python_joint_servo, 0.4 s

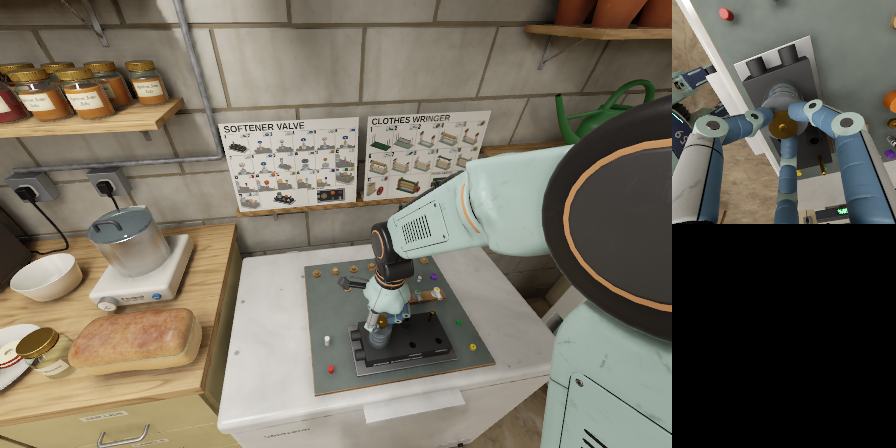R joints -6 10 123 -1 40 56, 374 43 144, 0 0 -100, 66 -75 0, 25, tips 0 -21 146, 20 2 146, -15 15 146. Torso joints 291. Base. Camera 56 198 704, 77 -12 -63, -15 -99 0
arm.servo_j([-0.113, 0.173, 2.152, -0.021, 0.694, 0.975])
arm.gripper.move(0.025)
arm.move_thumb(0.000, -0.021, 0.146)
arm.move_index(0.020, 0.002, 0.146)
arm.move_middle(-0.015, 0.015, 0.146)
torso.move(0.291)
base.move(0.000, 0.000, 0.000)

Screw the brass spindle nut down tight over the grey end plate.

arm.servo_j([-0.134, 0.136, 2.123, -0.023, 0.760, 0.893])
arm.gripper.move(0.041)
arm.move_thumb(0.000, -0.029, 0.146)
arm.move_index(0.026, 0.014, 0.146)
arm.move_middle(-0.024, 0.015, 0.146)
